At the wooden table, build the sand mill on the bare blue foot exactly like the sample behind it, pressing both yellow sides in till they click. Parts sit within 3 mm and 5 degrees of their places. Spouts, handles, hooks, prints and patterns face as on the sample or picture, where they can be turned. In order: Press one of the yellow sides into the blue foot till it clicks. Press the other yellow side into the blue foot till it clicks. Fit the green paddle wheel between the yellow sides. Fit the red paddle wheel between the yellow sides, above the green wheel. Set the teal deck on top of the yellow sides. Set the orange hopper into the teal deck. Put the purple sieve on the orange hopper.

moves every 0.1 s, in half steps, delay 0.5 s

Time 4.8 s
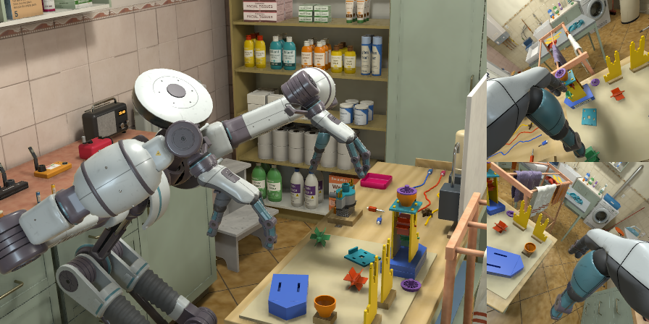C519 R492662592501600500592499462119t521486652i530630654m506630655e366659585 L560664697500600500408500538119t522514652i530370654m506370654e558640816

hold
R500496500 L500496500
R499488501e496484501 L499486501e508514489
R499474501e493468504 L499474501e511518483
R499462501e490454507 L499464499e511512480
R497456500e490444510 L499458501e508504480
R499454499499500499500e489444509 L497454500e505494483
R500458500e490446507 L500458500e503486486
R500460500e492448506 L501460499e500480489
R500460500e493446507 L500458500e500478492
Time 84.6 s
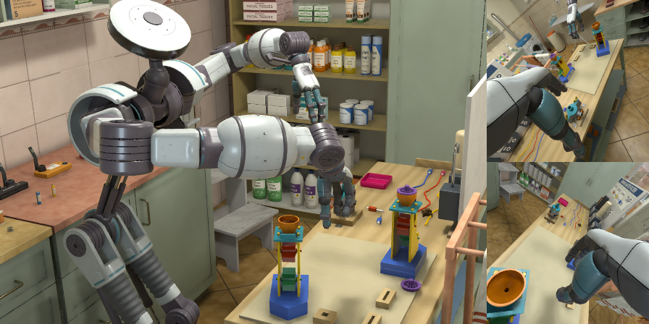C519 R555676641500600501558499582064t521516653i530600654m505600654e436608589 L546649794500600500461500592119t521514652i530370654m506370654e478621911

R585566510499540499500
R584568509499538499500
R584568509497538497500
R579566508497538497500e574510550
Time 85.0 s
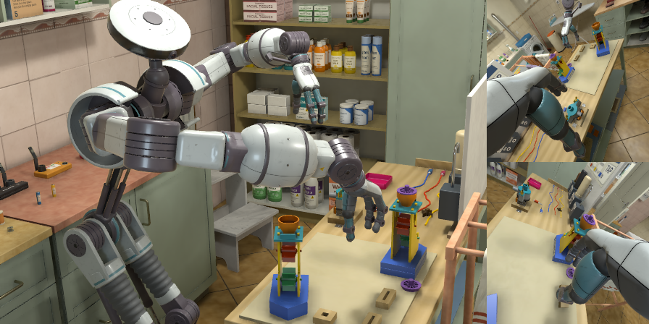C519 R573688643500600502578499563064t521516653i530600654m505600654e450607595 L546649794500600500461500592119t522514652i530370654m506370654e478621911

R569560509497534497500e563528542
R558556506499530499500e551532536
R544540504500522497500e536526526
R525534503500516497500e524526515
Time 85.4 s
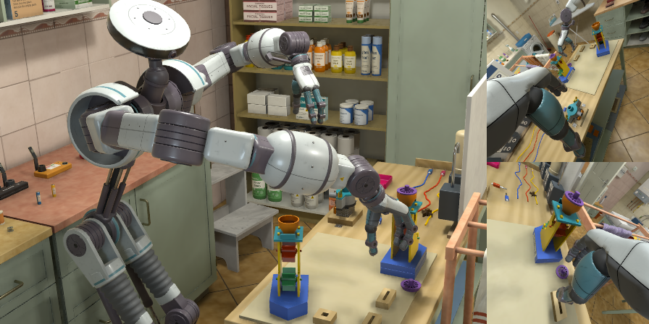C519 R588700645499600502590500543064t521516653i530600654m505600654e461608601 L546649794500600500461500592119t521514652i530370654m506370654e478621911

R511520500e507516504
Re504508501
R501498499499500499500
hold
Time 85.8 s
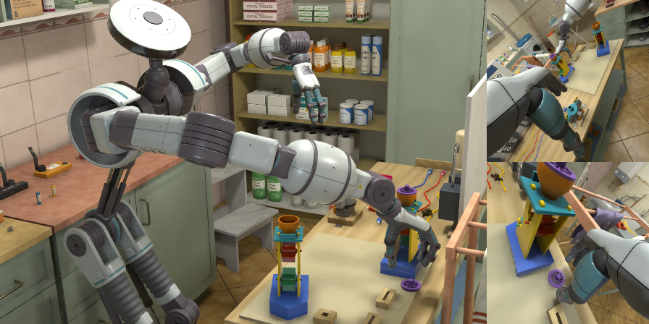C519 R602712646499600502598500520064t521516653i530600654m505600654e476614611 L546649794500600500460500592119t522514652i530370654m506370654e478621911

R500502500t500502500i500498500m500498500
R500506500t500505500i500495500m500495500
R500514500
R500518500t500504500i500495500m500495500
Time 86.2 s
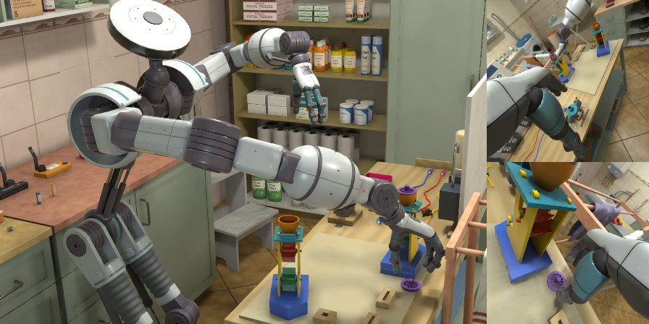C519 R604715646500600502599499516064t521516653i530600654m505600654e477616612 L546649794500600500461500592119t522514652i530370654m506370654e478621911

R500520500t500504500i500495500m500495500
R500520500t500504500m500495500
R500522500t500504500i500496500m500495500
R501520499t500504500i500496500m500495500
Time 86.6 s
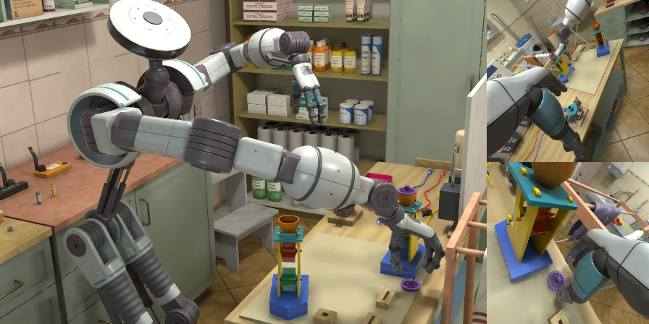C519 R604715646501600501599499516058t521519653i530597654m505597654e477616612 L546649794500600500461500592119t522514652i530370654m506370654e478621911

R501518499t500504500i500496500m500495500
R500516500t500504500i500496500m500495500
R499514501t500505500i500496500m500495500
R499510499t500505500i500496500m500495500
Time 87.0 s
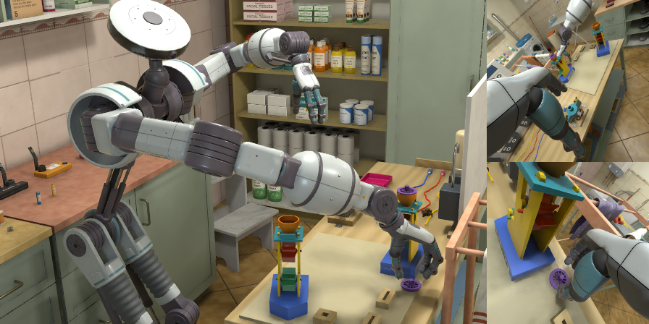C519 R604720646500600501599499516046t522524653i530591654m505590654e478619612 L546649794500600500461500592119t522514652i530370654m506370654e478621911

R499508499t500505500i500496500m500495500
Rt500505500i500496500m500495500
R500504500t500505500i500496500m500495500
Rt500505500i500496500m500495500
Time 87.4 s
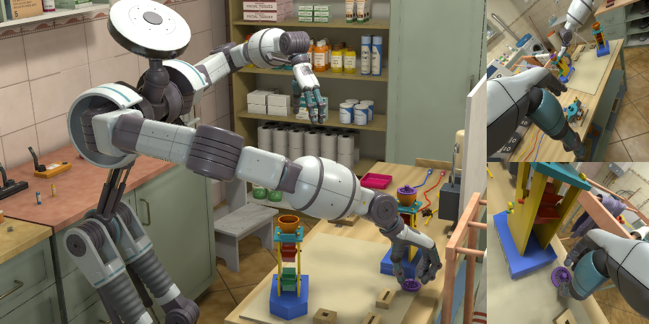C519 R604723646500600501599499516037t522528653i530587654m505584654e479621613 L546649794500600500461500592119t522514652i530370654m506370654e478621911

Rt499505500i500496500m500495500
Rt499500500i500496500m500495500
Ri500496500m500495500
Rt500498500i500496500m500495500
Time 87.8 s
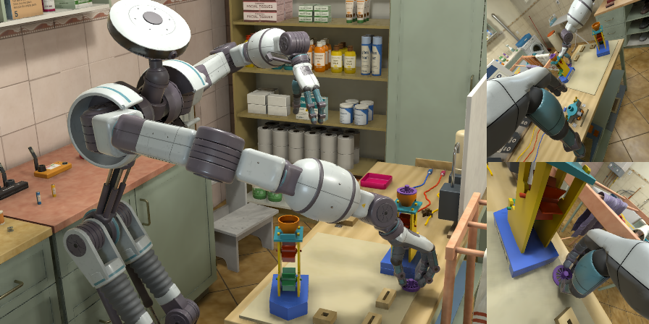C519 R604725646501600501599499516025t522534653i530582654m505578654e479622613 L546649794500600500461500592119t521514652i530370654m506370654e478621911

Ri500496500m500495500
Ri500496500m500495500
Ri500496500
Rt500503500i500499500m500499500
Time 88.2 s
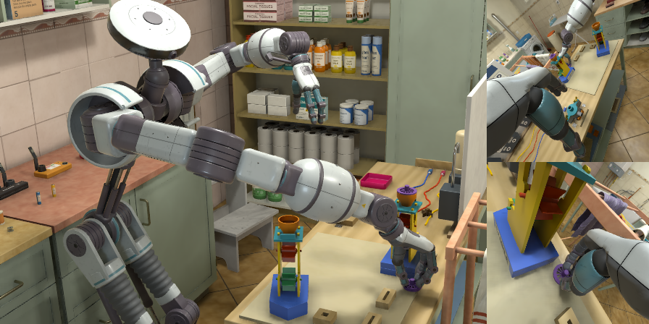C519 R604725646501600501599499516016t521538654i530577654m505572655e479622613 L546649794500600500461500592119t522514652i530370654m506370654e478621911

Rt501507498i500499499m500500499
Rt501511498i500497499m500499499
Rt501512497i500494498m501498499
R500500500
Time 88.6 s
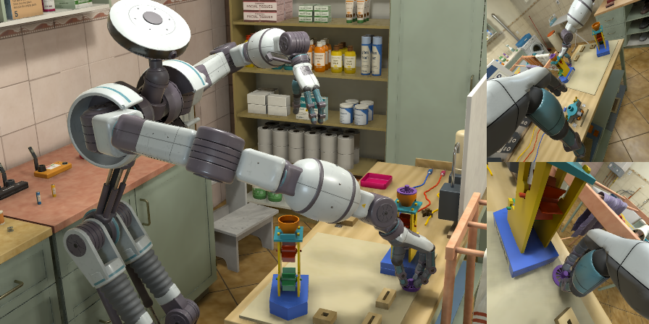C519 R604725646501600501599499516013t521535654i530572655m505565655e479622613 L546649794500600500461500592119t522514652i530370654m506370654e478621911

R500492500t501509498i499494498m500498499
R500480500i499494498e497480500
R497462500499498499500
R493450501500494500500m500499500
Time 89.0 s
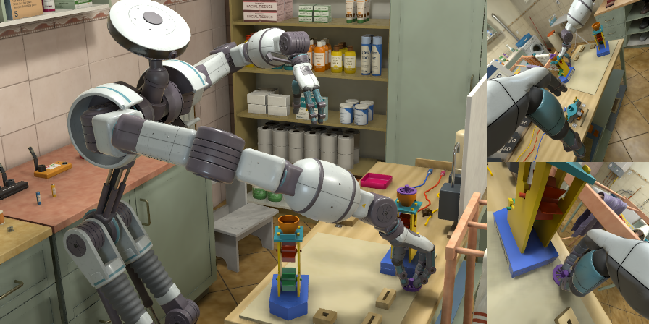C519 R604724646501600501599499516007t521540653i530572655m506564654e479622613 L546649794500600500461500592119t522514652i530370654m506370654e478621911

R479436499500488500500
R465426496500482500500
R446420492500478500500e443470458
R435418492501476501500e434470455
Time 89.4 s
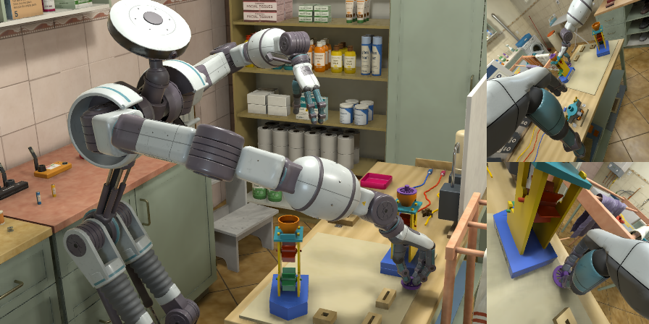C519 R604721646501600501599499517003t521543652i529571654m506562653e478619612 L546649794500600500461500592119t522514652i530370654m506370654e478621911

R426418492501476501500e430476454
R424424492501476504500e426484456
R421424492500476503500e426486458
R419426491501476501500e422488460
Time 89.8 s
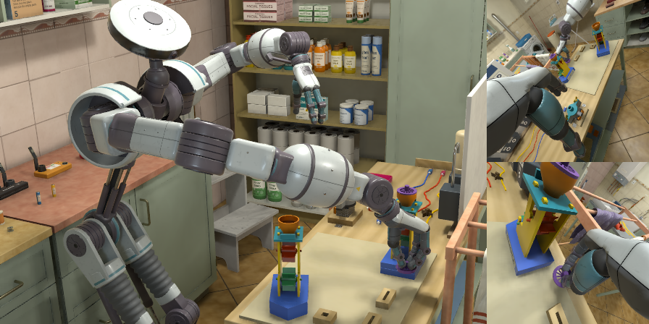C519 R599709646501600500597499526002t521543652i529571654m506561653e473616608 L546649794500600500461500592119t522514652i530370654m506370654e478621911

R415434490503476503500e422492463
R415430490503476503500e423492467
R412432490500474503500e425490471
R411438491500474503500e423494473
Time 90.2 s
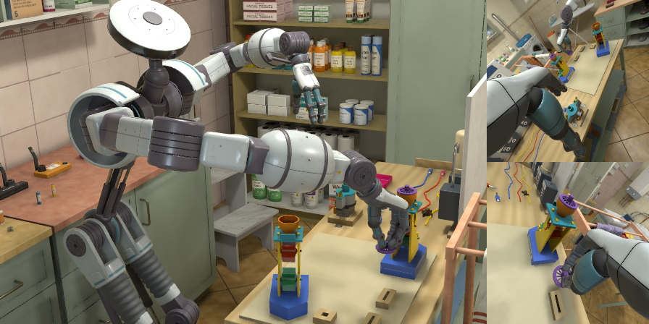C519 R584692644501600500591499541002t521543652i529571654m506561653e458610599 L546649794500600500461500592119t522514652i530370654m506370654e478621911

R411438491501476504500e426496475
R407444490501476504500e428502480
R405444488500476503500e426502481
R402452488500476503500e422504482
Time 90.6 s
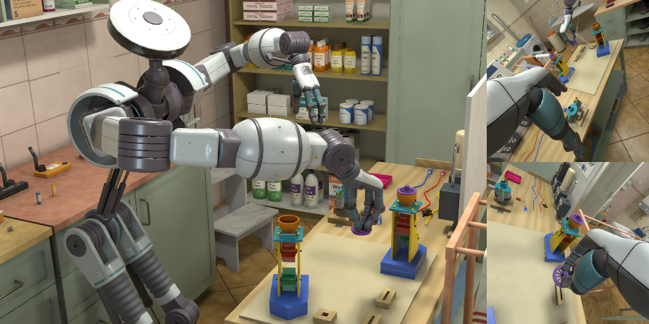C519 R565677642501600500582499558002t521543652i529571654m506561653e439607590 L546649794500600500461500592119t522514652i530370654m506370654e478621911

R401458490503476503500e425508485
R404470490501476504500e426512487
R419492491501480504500e442514491
R441510492500484503500e459516493
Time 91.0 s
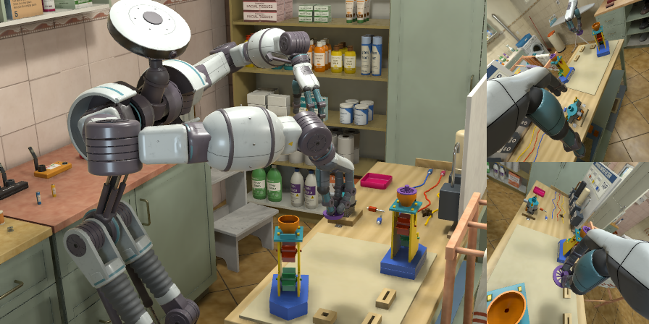C519 R549666640501600500572499569002t521543652i529571654m506561653e427607586 L546649794500600500461500592119t521514652i530370654m506370654e478621911

R465526496500488503500e479514496
R486526497500492503500
R497524500
R500518500
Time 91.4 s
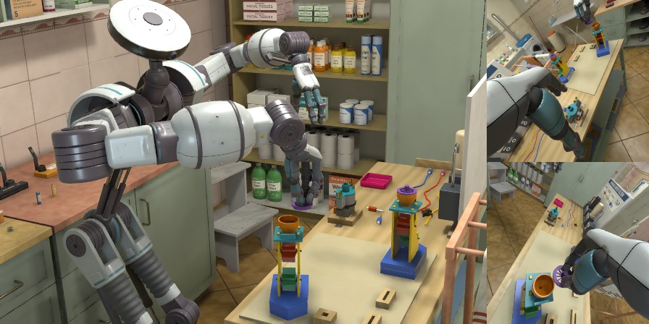C519 R527658638501600500559500581002t521543652i529571654m506561653e408609582 L546649794500600500461500592119t522514652i530370654m506370654e478622911

R500508500
hold
hold
hold
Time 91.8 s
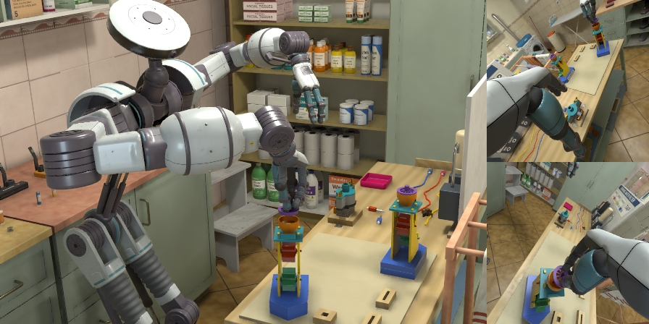C519 R522663637500600500554500584002t521543652i529571654m506561653e405611582 L546649794500600500460500592119t522514652i530370654m506370654e478621911

hold
R499504501501506499500
R499506501501510496500
R497506500501508496500
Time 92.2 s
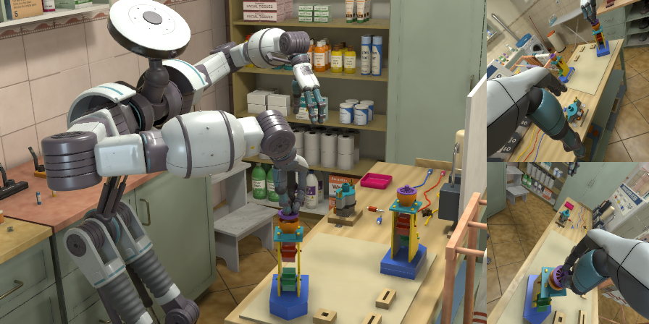C519 R522665637499600500554500584002t521543652i529571654m506561653e405612582 L546649794500600500461500592119t522514652i530370654m506370654e478621911

R497506500501506499500
R500508500
R500510500500500500500
R500508500
R500508500
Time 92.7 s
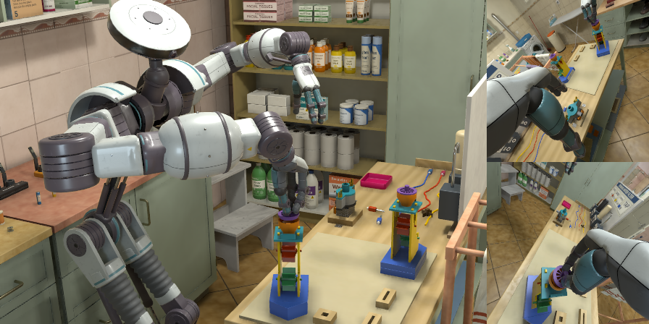C519 R522665638501600501557499582002t521543652i529571654m506561653e403613581 L546649794500600500461500592119t522514652i530370654m506370654e478621911

R500508500
R500508500
hold
hold
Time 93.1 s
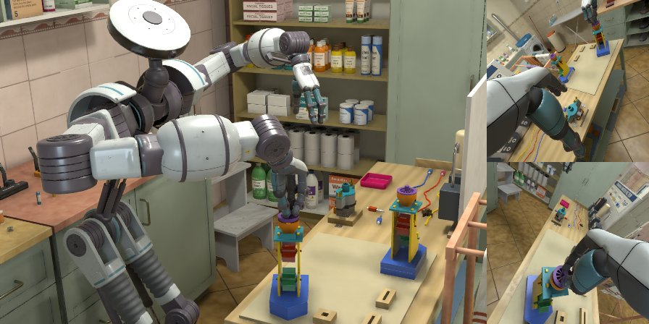C519 R522667637501600501558499581002t521543652i529571654m506561653e403613581 L546649794500600500460500592119t522514652i530370654m506370654e478621911

hold
Rt501504499i500496499
R501498501t500501500i500499500
Rt500499500i500501500m500501500
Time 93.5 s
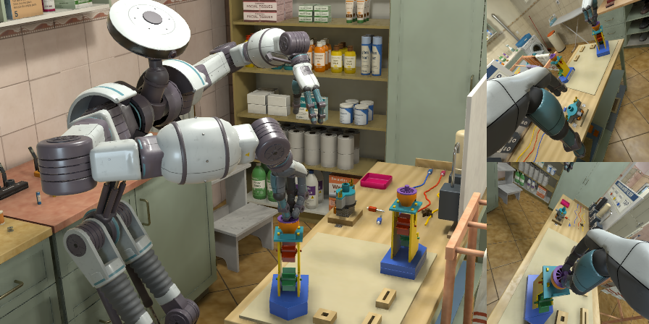C519 R522669637501600501558498581002t521543652i529571654m506561653e402614581 L546649794500600500461500592119t522514652i530370654m506370654e478621911

hold
Rt500499500i500501500m500502500
Rt500499500i500501500m500502500
R500496500t500495500i500505500m500505500
R500492500t501491500i500508500m500512501
R500482500t501489500i500511500m500519501
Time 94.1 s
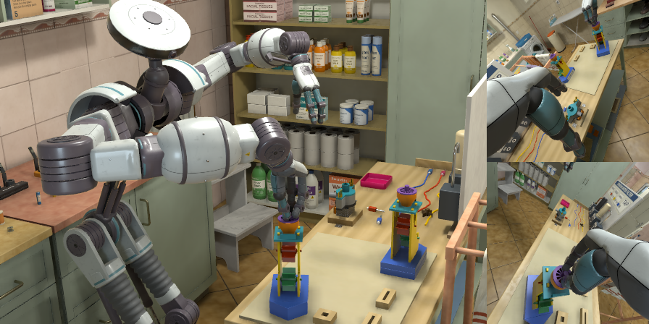C519 R522668638501600501558498581004t520542653i530572655m506562653e403614581 L546649794500600500461500592119t522514652i530370654m506370654e478621911

R500474500t501488500i500511500m500517501
R499462499t500488500i500512500m500516501e499484504
R496456499t500490500i500510500m500512500e497480503
R484458499t500495500i500505500m500508500
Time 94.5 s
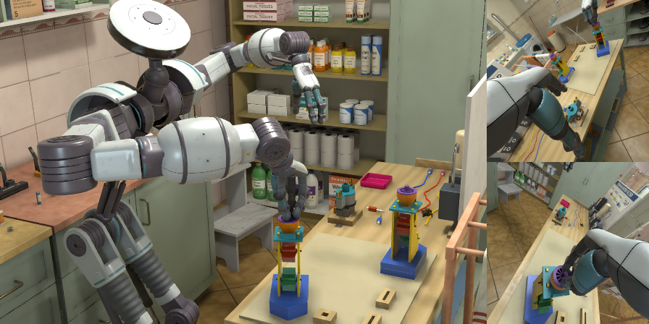C519 R522668638501600501558498581008t520540653i530574654m506564653e403614581 L546649794500600500461500592119t522514652i530370654m506370654e478621911

R470464499
R443468495t500501500
R425462494
R422464494
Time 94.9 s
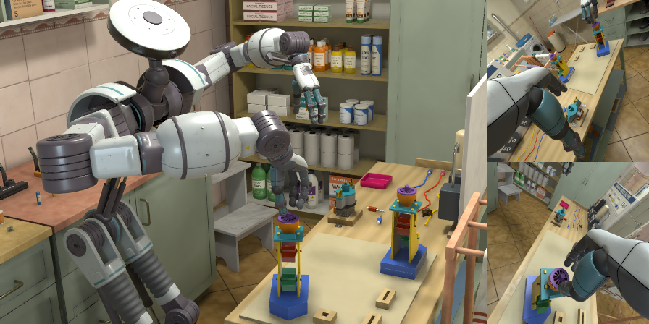C519 R522663638501600501558498581040t521526653i530588654m506585654e403612582 L546649794500600500461500592119t522514652i530370654m506370654e478621911

R432470495
R449478498
R465484499
R482492499
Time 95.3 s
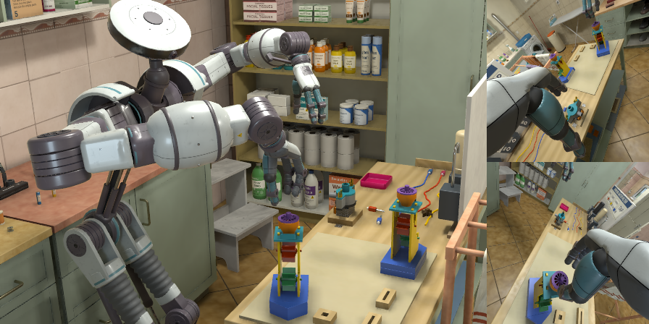C519 R514654637501600501558499581051t521522653i530593654m506593654e393612582 L546650794500600500461500592119t521514652i530370654m506370654e478621911

hold
hold
hold
hold
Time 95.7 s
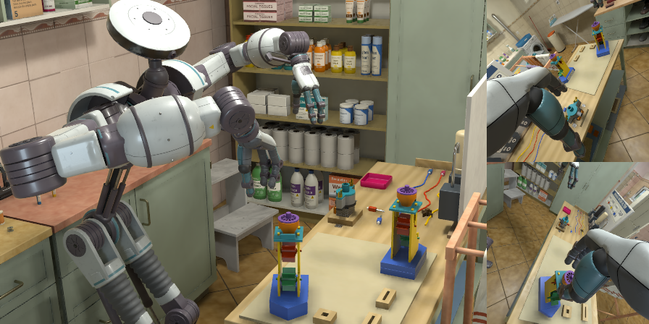C519 R502649636502600501558498581050t521522653i530593654m506593654e384615582 L546649794500600500461500592119t522514652i530370654m506370654e478621911

hold
hold
hold
hold
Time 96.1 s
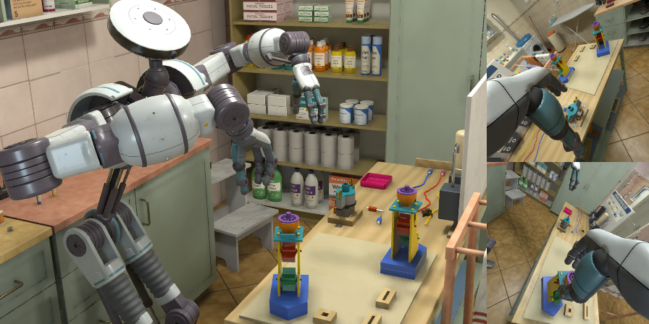C519 R500648636501600501558498581050t521522653i530593654m506593654e382616582 L546649794500600500460500592119t522514652i530370654m506370654e478621911

hold
hold
hold
hold
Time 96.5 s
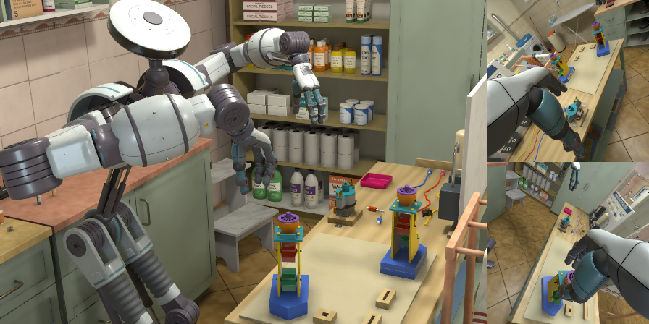C519 R500648636501600501558499581050t521522653i530593654m506593654e382615582 L546649794500600500461500592119t522514652i530370654m506370654e478621911

hold
hold
hold
hold
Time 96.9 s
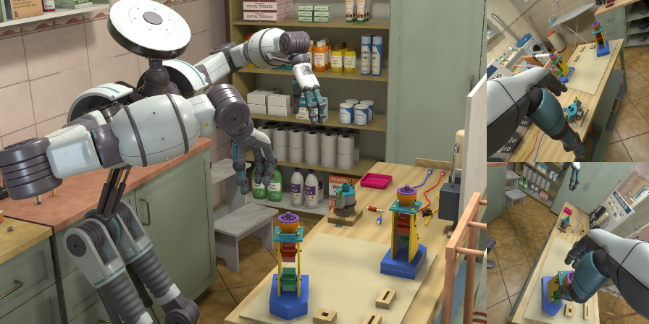C519 R500648636501600501558499581050t521522653i530593654m506593654e382615582 L546649794500600500461500592119t522514652i530370654m506370654e478621911

done
